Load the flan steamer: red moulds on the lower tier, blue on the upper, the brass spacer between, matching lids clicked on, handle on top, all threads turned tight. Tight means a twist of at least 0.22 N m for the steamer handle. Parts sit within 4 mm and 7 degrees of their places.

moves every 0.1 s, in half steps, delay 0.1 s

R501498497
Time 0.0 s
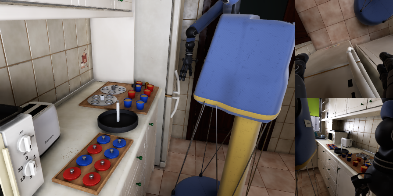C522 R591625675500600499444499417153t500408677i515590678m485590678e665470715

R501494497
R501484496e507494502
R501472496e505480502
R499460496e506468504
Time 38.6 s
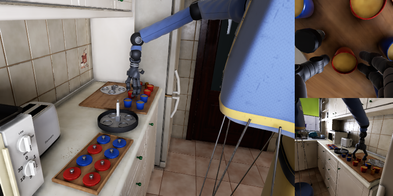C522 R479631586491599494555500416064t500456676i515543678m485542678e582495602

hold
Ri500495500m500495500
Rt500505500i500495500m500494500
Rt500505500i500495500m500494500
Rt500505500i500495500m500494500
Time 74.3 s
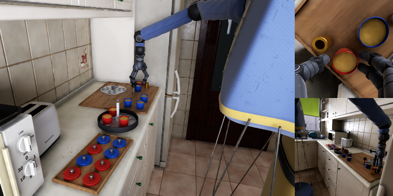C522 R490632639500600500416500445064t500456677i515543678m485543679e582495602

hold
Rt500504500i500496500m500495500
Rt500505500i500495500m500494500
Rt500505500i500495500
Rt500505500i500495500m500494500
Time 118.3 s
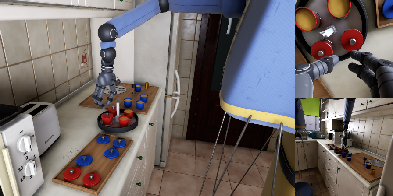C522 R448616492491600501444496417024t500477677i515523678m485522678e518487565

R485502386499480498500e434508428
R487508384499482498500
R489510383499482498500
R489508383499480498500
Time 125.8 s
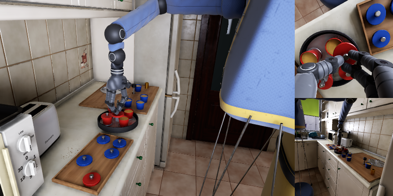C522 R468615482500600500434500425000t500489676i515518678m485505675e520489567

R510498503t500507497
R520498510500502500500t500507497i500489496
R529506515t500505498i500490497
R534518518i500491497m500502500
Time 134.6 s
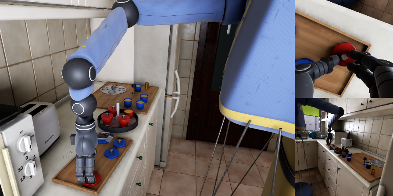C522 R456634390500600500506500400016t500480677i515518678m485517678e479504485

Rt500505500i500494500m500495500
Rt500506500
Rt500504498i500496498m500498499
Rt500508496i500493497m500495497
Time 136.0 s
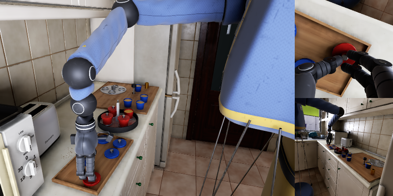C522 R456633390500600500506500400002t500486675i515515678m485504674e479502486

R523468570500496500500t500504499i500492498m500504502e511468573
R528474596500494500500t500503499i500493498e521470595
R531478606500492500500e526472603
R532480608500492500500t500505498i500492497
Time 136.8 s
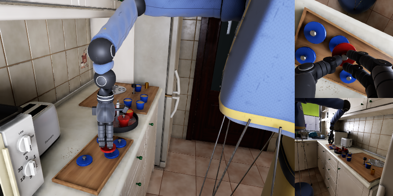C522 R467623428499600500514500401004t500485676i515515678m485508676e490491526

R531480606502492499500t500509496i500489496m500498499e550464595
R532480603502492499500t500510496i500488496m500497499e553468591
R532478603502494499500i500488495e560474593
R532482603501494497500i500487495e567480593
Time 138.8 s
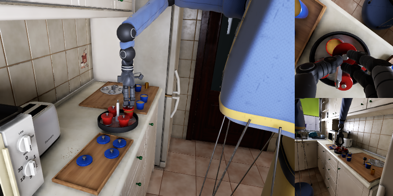C522 R479615499500600500532500405003t500486677i515516679m485506676e532477576

R501496496t500502499i500493497m500504501
R500496494t500504499i500491497m500501501
Rt500509497i500489496m500497499
Rt500513495i500486495m500493498
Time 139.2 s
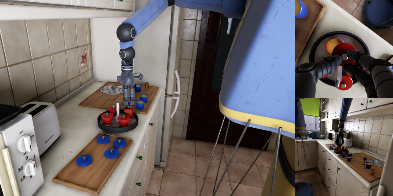C522 R479615498500600500532500405005t500484677i515515678m485509677e532477576

Rt500512495i500487495m500495498
Rt500509496i500488495m500498499
R501498504t500505498i500490496m500503501
R502500516t500501499i500493497m500506502
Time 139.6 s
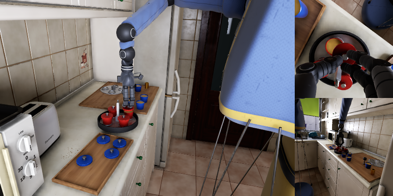C522 R479615499500600500532500405001t500486676i515515679m485504675e532477576

R502508529t500501500i500494498
R503520537i500494498
R502528531t500504499i500493498m500501501
R501528515501500502500t500505498
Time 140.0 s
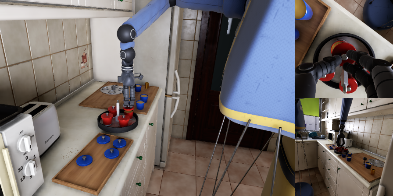C522 R479618505501600500532500405006t500484677i515515679m485509677e536479580

R500524500
R501518496t500504498i500494498e495510498
R501512496t500503499
hold
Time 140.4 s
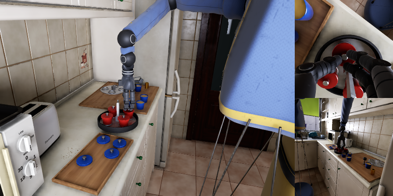C522 R479623506500600500532500405005t500484677i515515679m485509677e535481579

Rt500504499
Rt500506498i500493497m500499499
Rt500507498i500492497m500498499
R501508497t500508497i500491497m500497499
R503512497t500510496i500489496m500496498
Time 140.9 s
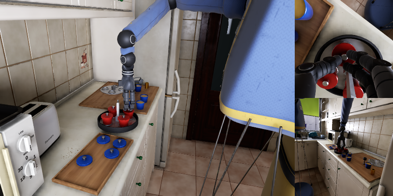C522 R479623506500600500532500405004t500485677i515515678m485507676e535481579

R503518497i500488496
R503524497t500511496i500489497m500497499
R503528497t500513495i500488496m500497499
R501530497i500487496m500497499
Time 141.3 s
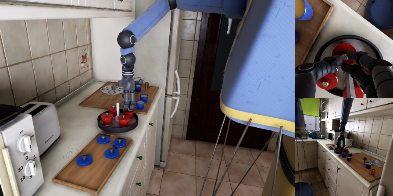C522 R479623506500600501532501405002t500485676i515515678m485504675e535482579

R503532497t500514494
R503532497
hold
hold
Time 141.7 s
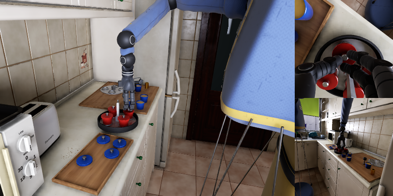C522 R479623506500600501532501405000t500486675i515515677m485502674e535482579

R503526497
R503518497
R503510497
R503504497
R503502497
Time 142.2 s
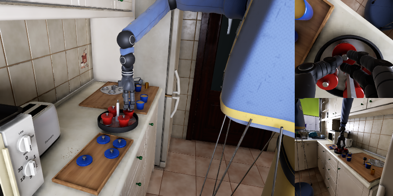C522 R479623506501600500532500405000t500486675i515515678m485502674e535482579

R502502495
R502502495t500512495
hold
R503502497
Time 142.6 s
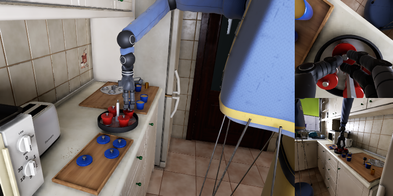C522 R479623506500600500532500405000t500486676i515515678m485502674e535482579

hold
hold
Rt500506498i500493498
Rt500500499i500499500
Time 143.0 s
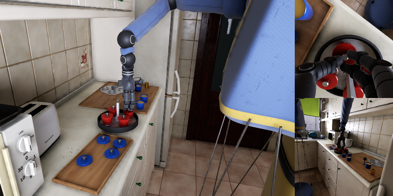C522 R479623506500600500532500405000t500486676i515515678m485502674e536482580

Rt500499500i500502500m500502500
Rt500498500i500503500m500503500
Rt500497500i500505500m500505500
Rt500491500i500509501m500514502
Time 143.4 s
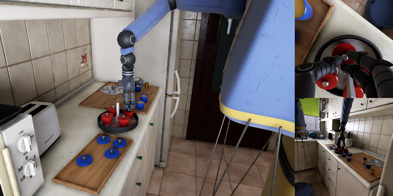C522 R479623506500600500532500405004t500484676i515516677m485504674e536482580

Rt500480500i500520500m500523503
Rt500477500i500522500m500522503
Rt500479500i500521500m500516502
Rt500492501i500515501m500509502
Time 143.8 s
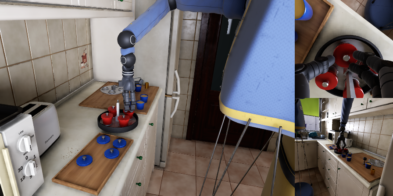C522 R479623506500600500532500405046t500462676i515536677m485526677e536482580

Rt500503501i500500501m500507502
Rt500508501i500493501m500506502
R501490497i500491500m500505501
R501476497i500494500m500504501
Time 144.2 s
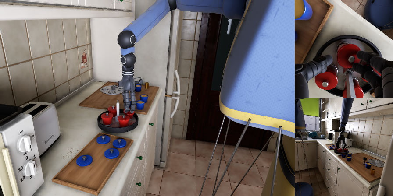C522 R479623506500600500532500405045t500466677i515535678m485532678e536482580

R505462513i500497500m500501500
R510452541500504500500m500499500e542466523
R516458571500508500500m500498499
R521474590500512500500
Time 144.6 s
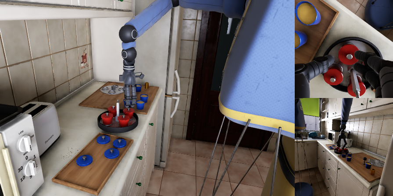C522 R481614517499600500528500404043t500467677i515532678m485533678e544476584

R524490604499514498500
R523500607499512498500m500499500e575502539
R521504603502512499500e580518542
R521502603503512501500e587536542
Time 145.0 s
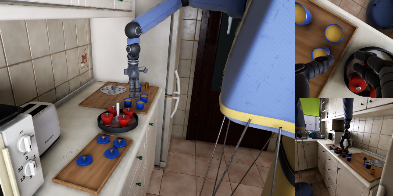C522 R485614537500600499520499402042t500467677i515532678m485532678e561477594

R524504604502512499500e583532537
R525502608502512499500e573514527
R522502605502512499500e565506522
R524502604502512499500e564506520
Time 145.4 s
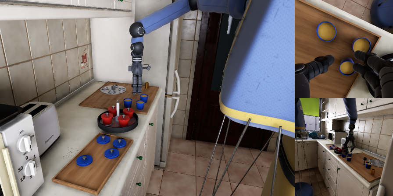C522 R490616562500600499511499401042t500467677i515532678m485531678e577481600

R522500605502514499500e559506517
R522502605503514501500e551506514
R524502604503512501500e546506511
R524502604502512499500e539510509
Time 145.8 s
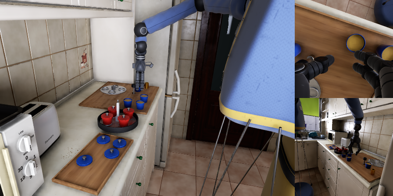C522 R495617584500600499502499400042t500467677i515532678m485531678e589481603

R524502604502512499500e537510508
R524502604502512499500e527508505
R523500602502512499500e523510505
R521500603503512501500e516510503
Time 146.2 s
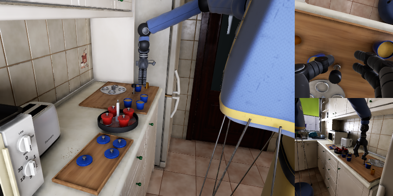C522 R498618604500600499494499400042t500467677i515532678m485531678e596483604

R522500605503512501500e516510503
R524502604502512499500e517528505
R524500600502512499500
R524502593502512499500
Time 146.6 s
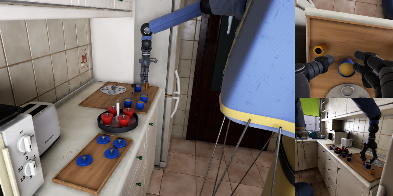C522 R503618626500600499485499401042t500467677i515532678m485531678e600486605

R516500575503510501500
R512496551503506501500
R507496525
R503496509502502499500
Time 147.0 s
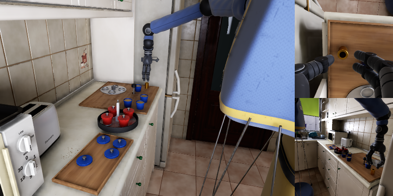C522 R505619639500600500480499402042t500467677i515532678m485531678e600488605

hold
hold
hold
R502512495
R502528495
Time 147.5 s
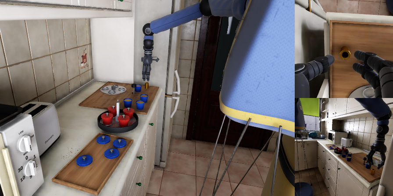C522 R505620639500600500480500402042t500467677i515532678m485531678e600488605

R501544497
R499546498
R501540497
R502524495
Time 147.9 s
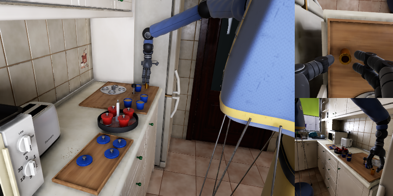C522 R505629639500600500480500402042t500467677i515532678m485531678e597493605

R502510495
Re491500499
R501496497
hold
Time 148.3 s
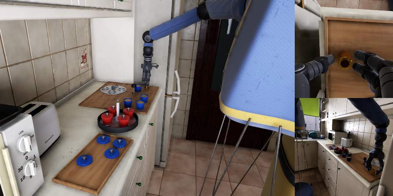C522 R505632639500600500480500402042t500467677i515532678m485531678e596493605

Rt500504500i500496500m500496500
Rt500505500i500495500m500495500
Rt500505500i500495500
Rt500505500i500495500m500495500
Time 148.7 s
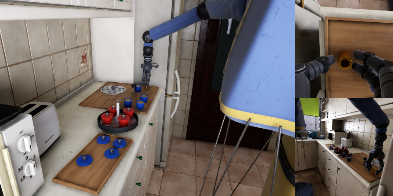C522 R505632639500600500480500402035t500471677i515528678m485528678e596493605

Rt500505500i500495500m500495500
Rt500505500i500495500
Rt500505500i500495500m500495500
Rt500505500i500495500m500495500
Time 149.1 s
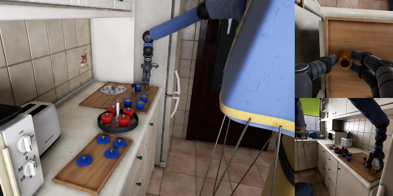C522 R505632639500600500480500402024t500476677i515523678m485523678e596493605

Rt500500499i500495500m500500501
Rt500503499i500498499m500498499
Rt500508497i500495498m500494498
Rt500512496i500494497m500492497
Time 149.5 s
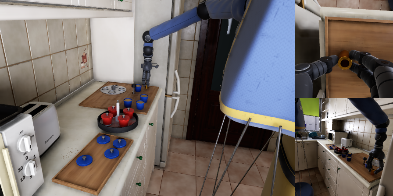C522 R505632639500600500480500402022t500477677i515520678m485522678e596493605

hold
Ri500493498
hold
hold
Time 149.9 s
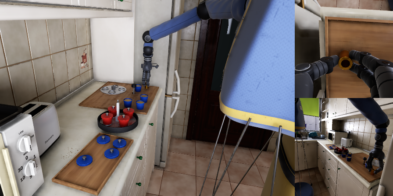C522 R505632639500600500480500402019t500479676i515520678m485521678e596493605

hold
hold
R502494499
hold
hold
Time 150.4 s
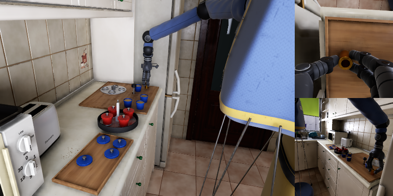C522 R505631639500600500480500402019t500479676i515520678m485521678e596493605

hold
R501478496
R501460496
R499432492
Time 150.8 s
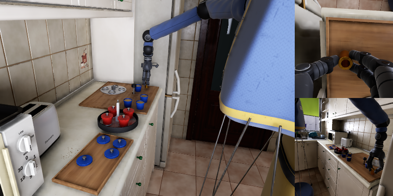C522 R505626639500600500480500402019t500479676i515520678m485521678e598492605

R498416482i500492497m500491497e516466503
R491410457t500511496i500490497m500490497e511464500
R482422430t500513495i500489496m500489496e502474499
R472446408t500514495e489482498
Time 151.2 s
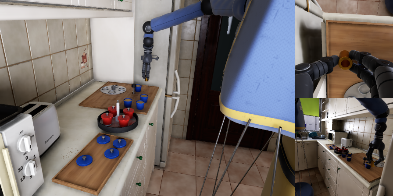C522 R503611631499600500480500402019t500479676i515520678m485520678e602485605

R470468396e482492498
R470482392e478496497
R468484390e473496497
R470488392e466496495
